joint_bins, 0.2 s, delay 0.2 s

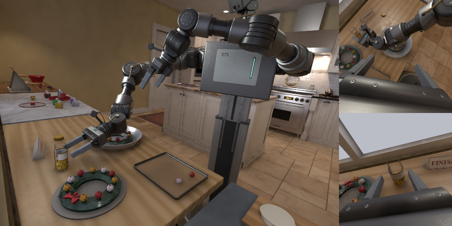R joints 70 41 -121 71 20 -45 -71, 741 -432 67, 91 -23 -34, -24 -97 0, 67. L joints 99 -21 -82 65 -65 5 -87, 463 -286 314, 4 -53 -85, -100 -6 -1, 110. Torso joints 778. Camera 1078 146 389, -85 -46 -25, -49 87 9

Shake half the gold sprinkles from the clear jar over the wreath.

125 122 130 112 125 137 132 139 128 128 128 128 128 128 128 255 128
